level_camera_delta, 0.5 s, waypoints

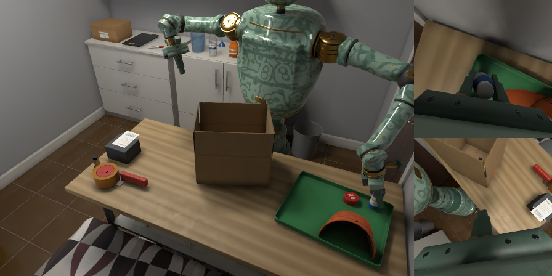R -127 567 1283, 26 90 -35, -80 0 -60, 0. L 625 860 762, 36 92 -14, -35 -1 -94, 35. Base. Camera 919, -1 60 80, 100 2 0

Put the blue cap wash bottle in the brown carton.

R500500501 L453411512501529500497 B500500500
